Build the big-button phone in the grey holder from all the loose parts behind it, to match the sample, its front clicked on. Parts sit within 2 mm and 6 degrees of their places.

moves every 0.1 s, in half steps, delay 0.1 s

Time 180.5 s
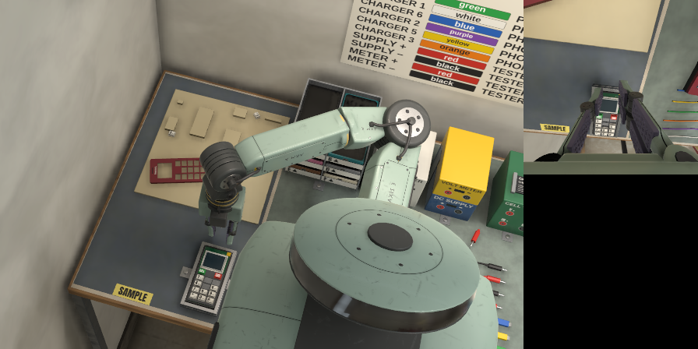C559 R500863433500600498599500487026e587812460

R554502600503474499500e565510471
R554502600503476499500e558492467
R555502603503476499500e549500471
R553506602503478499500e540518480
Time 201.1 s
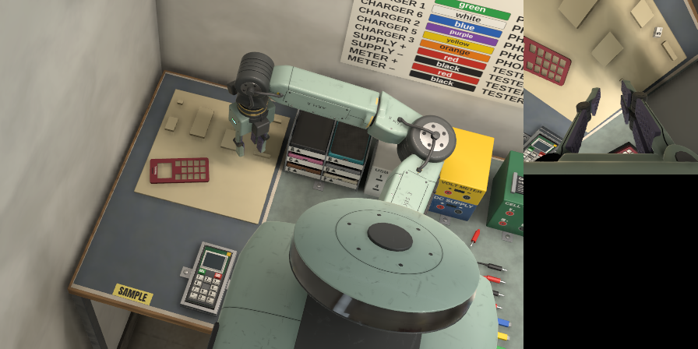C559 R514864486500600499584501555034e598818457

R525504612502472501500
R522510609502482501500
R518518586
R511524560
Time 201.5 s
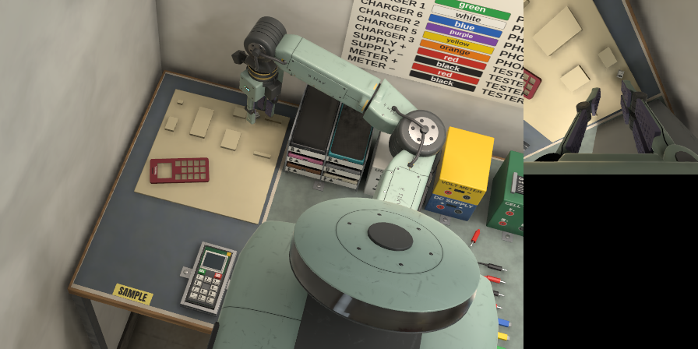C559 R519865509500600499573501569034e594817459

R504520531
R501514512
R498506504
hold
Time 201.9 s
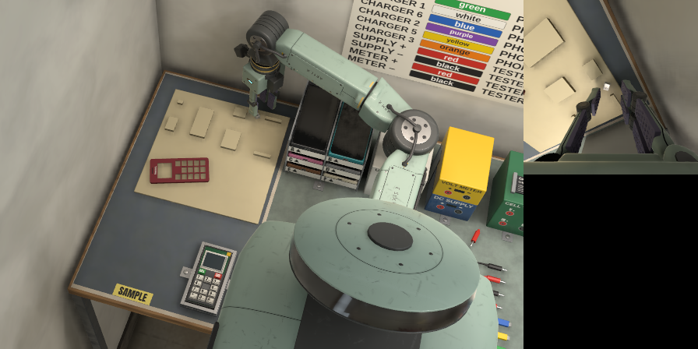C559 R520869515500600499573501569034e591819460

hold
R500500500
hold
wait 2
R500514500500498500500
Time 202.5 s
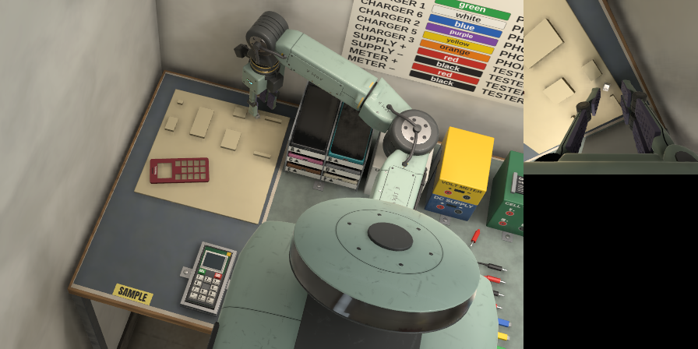C559 R520869515500600500573500569034e591819460

R501526498500496500500
R501530498
R500524500
R503514504
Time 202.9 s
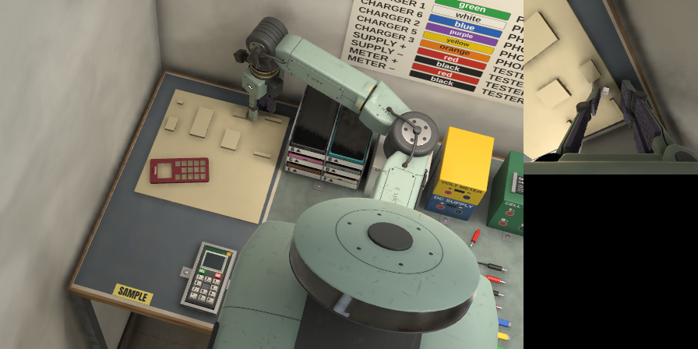C559 R520873515500600500571500570034e592821460

R504504505
R506500505
R508502506
hold
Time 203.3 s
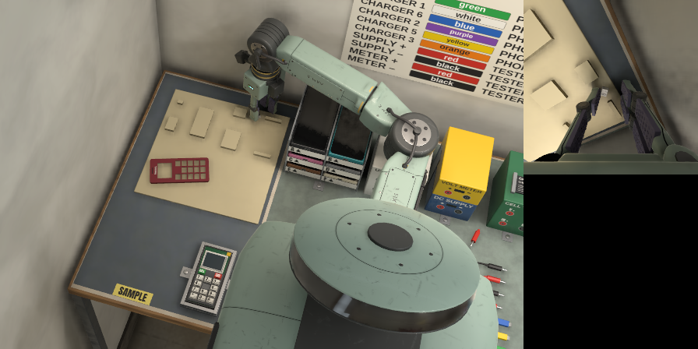C559 R521875516500600500571500570034e592822460

R501500503
R501500503501500498475
hold
R500502500
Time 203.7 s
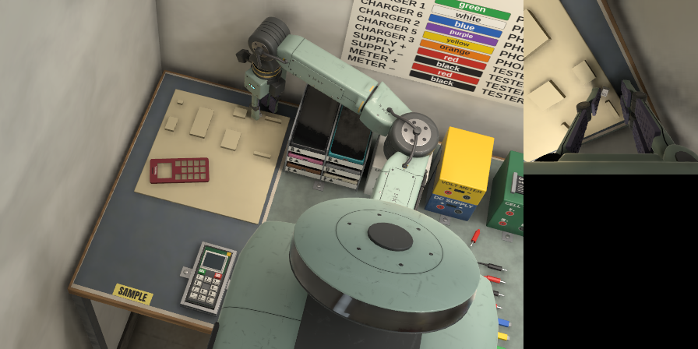C559 R521874516500600500571500570031e592822460

hold
hold
hold
R500500500500500500497
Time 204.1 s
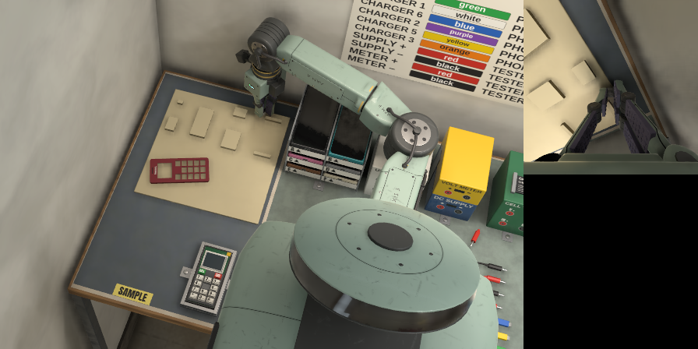C559 R521875516500600500571500570010e592822460

hold
hold
hold
hold
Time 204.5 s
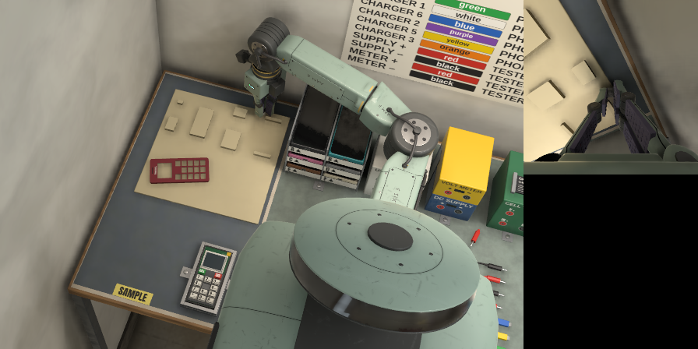C559 R521875516500600500571500570009e592822460

R500488500
R498474495500498500500
R492456473500494500500
R485450447500484500500
R478458425500458500500
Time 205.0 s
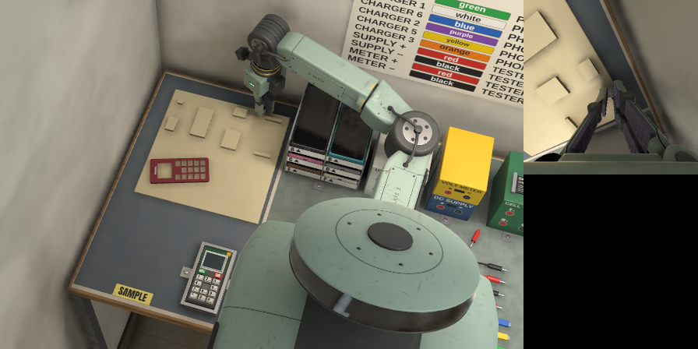C559 R521870514500600500570500571009e592819460

R477476418500432500500
R476490417497416501500
R478498421497412501500e510518498
R479500424498410499500e509504496
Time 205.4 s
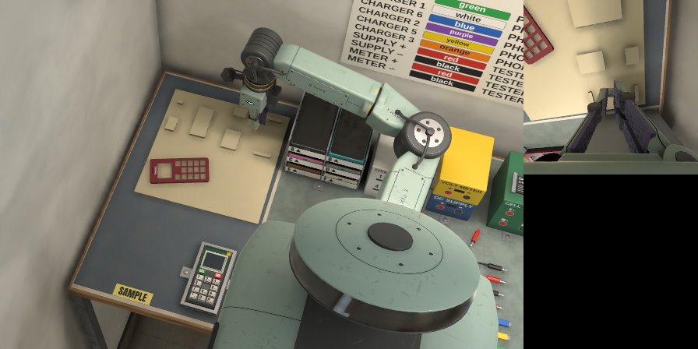C559 R517863498500600501535499594009e596817457

R479500424498410499500e506480492
R478500425498410499500
R478500425497410501500
R477502423497410501500
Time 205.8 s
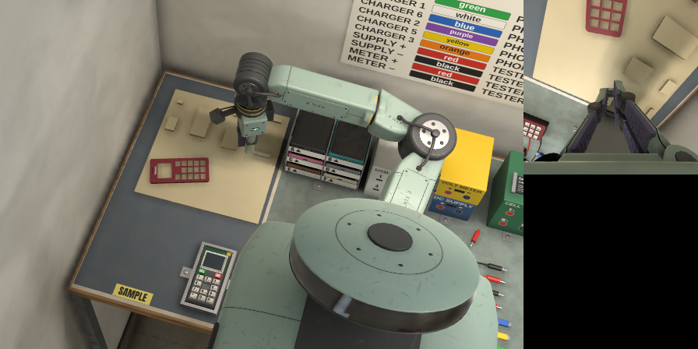C559 R512863482500600501471499596009e598815456

R478500425500412500500
R476500424500410500500e492490503
R478500425498412499500e490480502
R479500424498412499500e483492507
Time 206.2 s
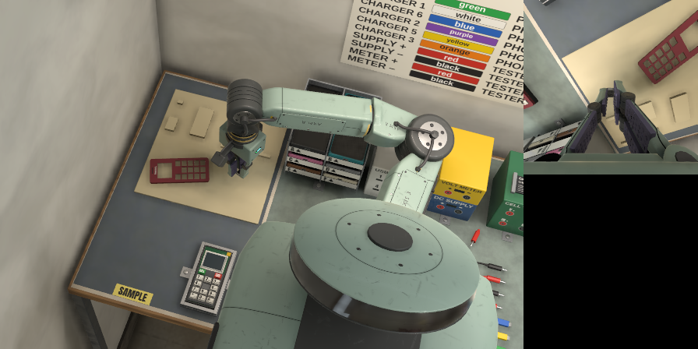C559 R508863466500600501418499558009e597817457

R479500424498410499500
R478500425498410499500
R478500425498412499500
R478500425497412501500e469484508
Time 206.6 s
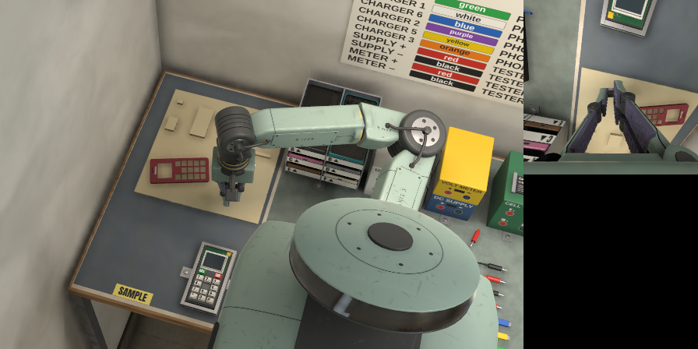C559 R504863449500600501400500496009e592817459

R478500425497412501500e469480508
R478500425500412500500
R478502425500412500500
R476502420498412499500
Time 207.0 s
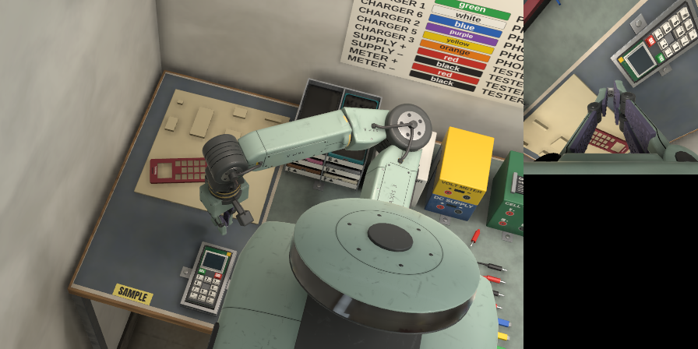C559 R499863434500600501423500436009e584815462

R475502415498420499500
R473508405498442499500
R473514405499470502500
R480524426499488502500
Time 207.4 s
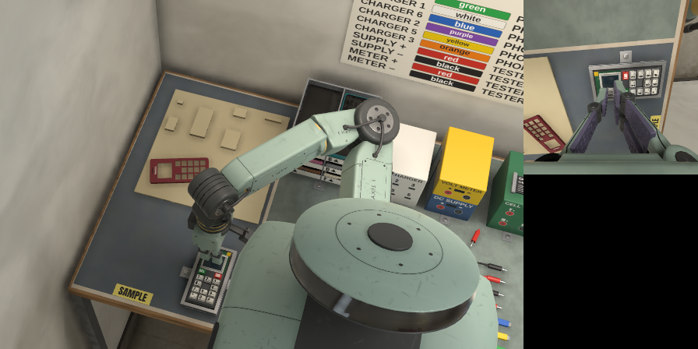C559 R495864415500600500468501405009e568817465

R487530455
R494524481
R497514494
hold
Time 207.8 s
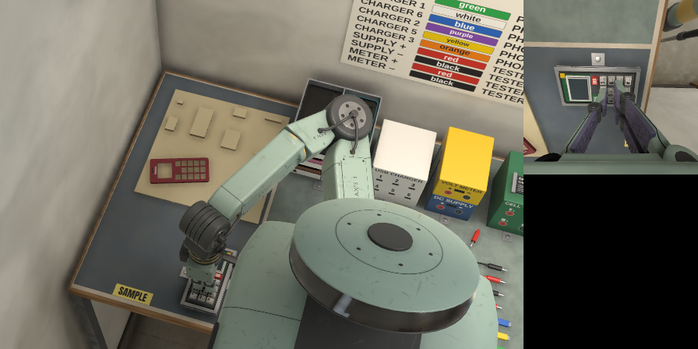C559 R492869404500600500474500404009e557816466

hold
hold
hold
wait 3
R502500501502500501500
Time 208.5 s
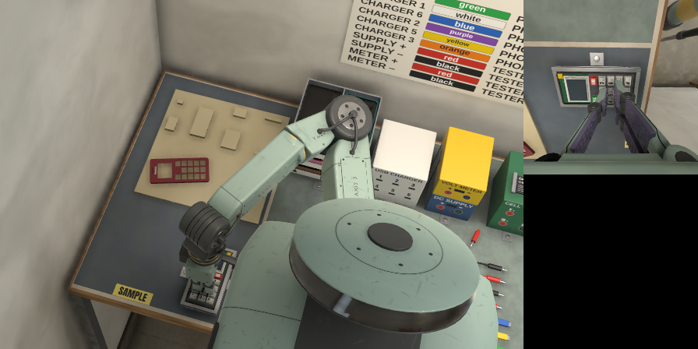C559 R492870404500600500473500404009e557817466

R503500499504500502500
hold
hold
hold
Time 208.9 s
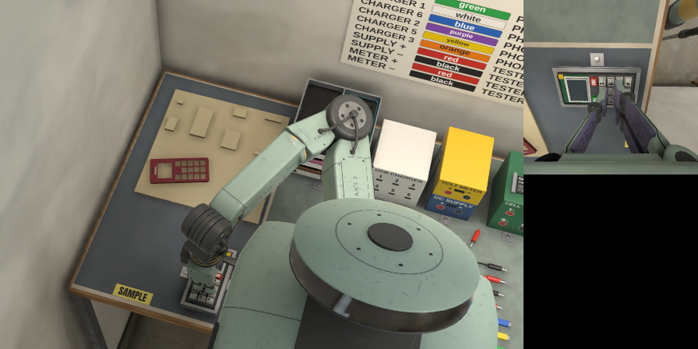C559 R492870404499600502473501404009e557816466

hold
hold
R500502500
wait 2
R500500500500500500504
hold
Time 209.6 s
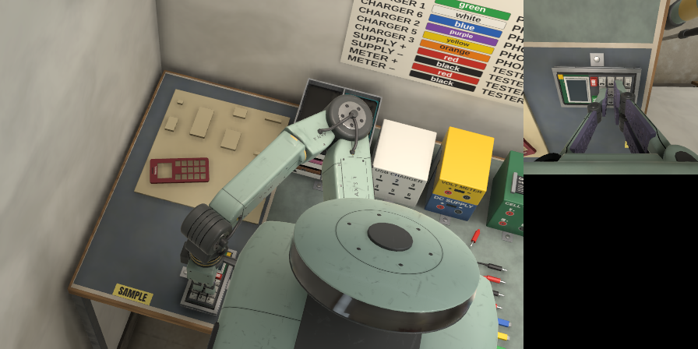C559 R492870404499600502473501404009e557816466

hold
hold
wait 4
R499490502
R499478506500502500540
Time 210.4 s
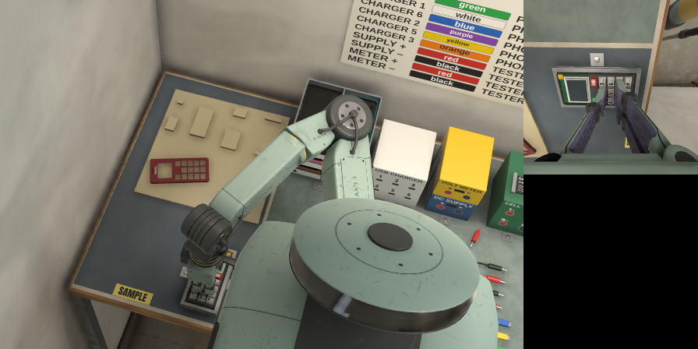C559 R492870404499600502473501404013e557816466

R493472530500512500540
R486472556500528500540
R485480567500552500540
R486488565499574502539
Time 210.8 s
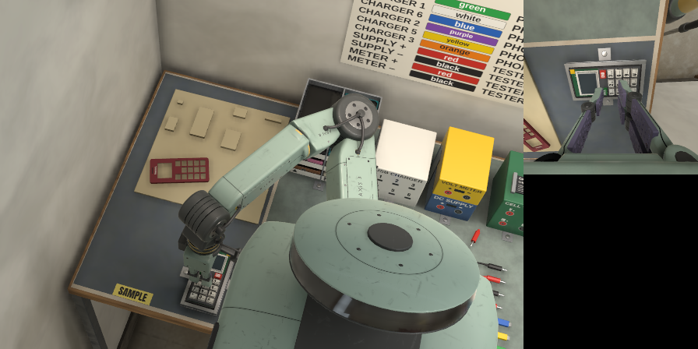C559 R490864412499600501460501408032e563813465

R486496561499584502500
R486498561499584502500
R486500561500584500500
R487500559500582500500
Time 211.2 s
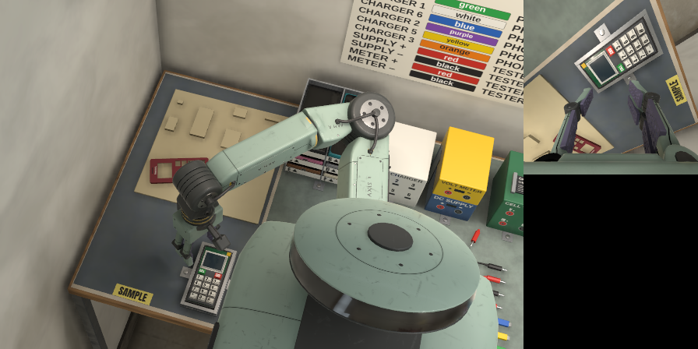C559 R487864423499600501419500441063e568810464

R487500559500584500500
R487498559499586502500
R486498558499584502500
R487500559500582500500
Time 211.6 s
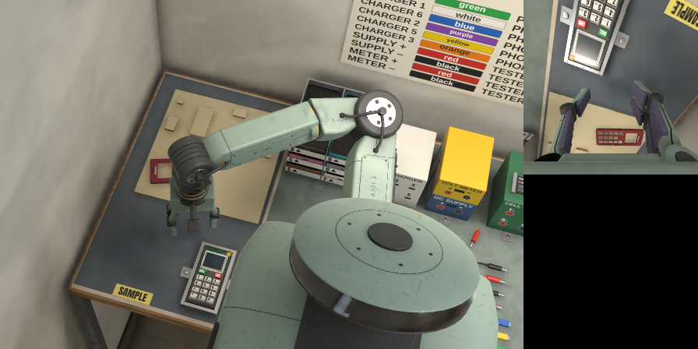C559 R484863436500600500400500500066e571805462

R486500561500584500500
R486500561502584501500e498508504
R487500559502584501500e495516506
R486502561500586500500e492504503
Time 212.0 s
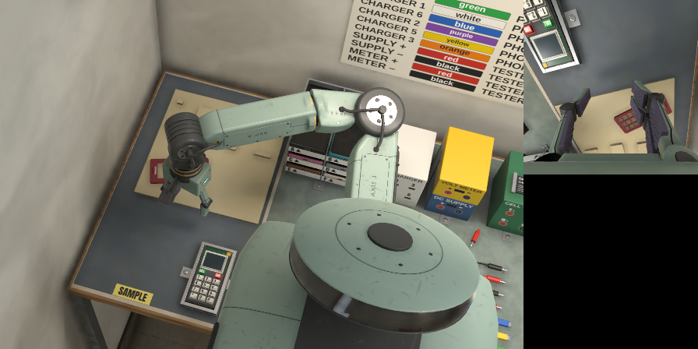C559 R481863448500600500417500556066e571803461

R487502559500584500500
R486502561500584500500
R484508566502574501500
R484514573502560501500
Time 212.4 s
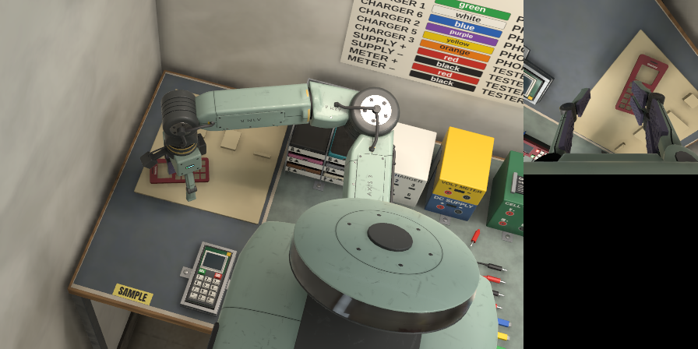C559 R478864461500600499466501594066e568802461

R486522561502534501500
R489524542500512500500
R494520520
R498512508
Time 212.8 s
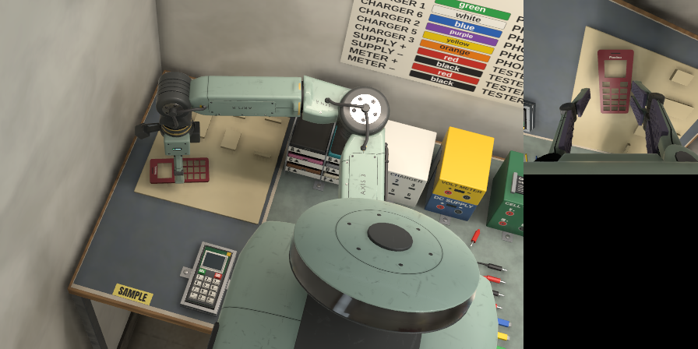C559 R475868473500600499495501600067e564804462

R500504500
hold
R500500500
hold
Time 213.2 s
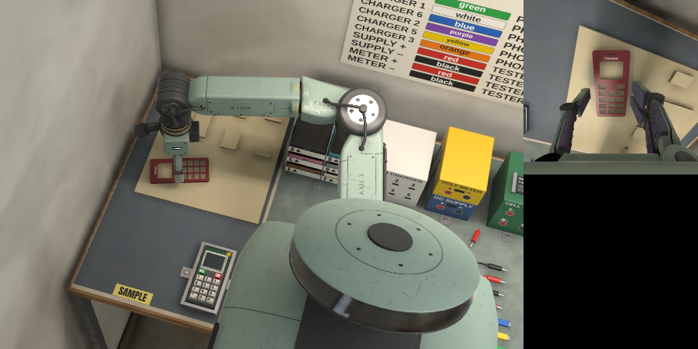C559 R475869474500600500494500600066e564805463

R500500500
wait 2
R500514500
R502528501
R502532501
R500524500
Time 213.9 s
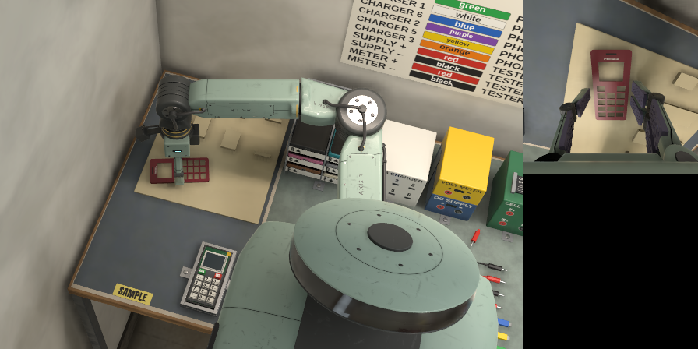C559 R475873475500600500494500600066e564806463

R498514499
hold
hold
R500498500500500500488
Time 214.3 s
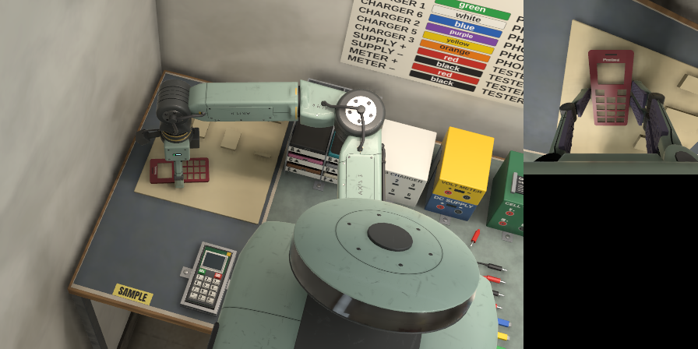C559 R475876475500600500494500600067e564807464

hold
hold
hold
hold
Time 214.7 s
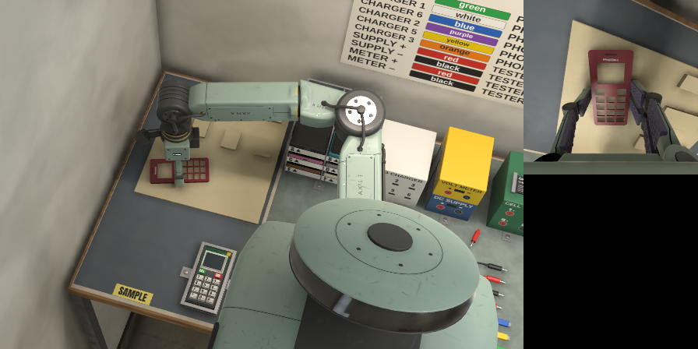C559 R475875475500600500494500600062e564807464

hold
R500500500500500500490
hold
hold
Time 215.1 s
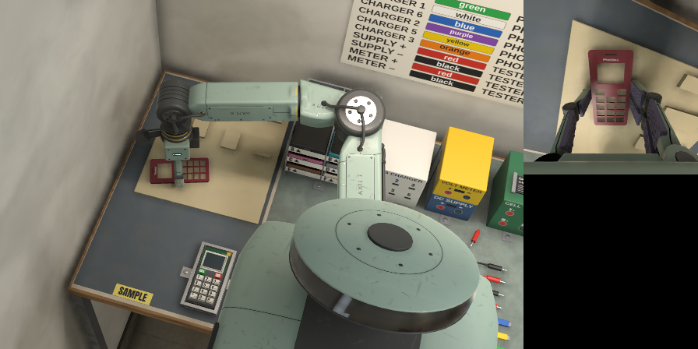C559 R475875475500600500494500600061e564807464

hold
hold
R500488500
R502474496500502500500
R508456477500514500500
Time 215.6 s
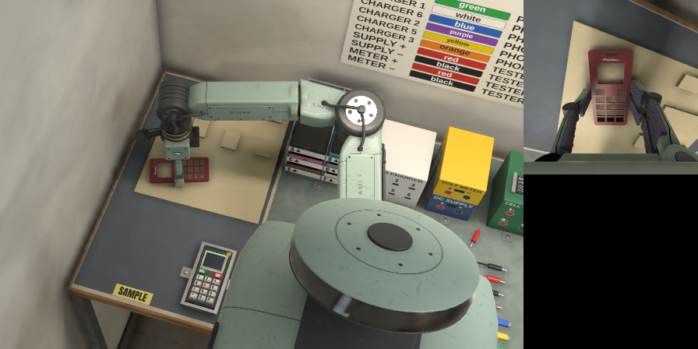C559 R475873474500600500495500600061e564806463

R513448453500530500500e520480492
R518456431500554500500e523490494
R522472419500576500500e523506499
R522488415498588499500e522498496
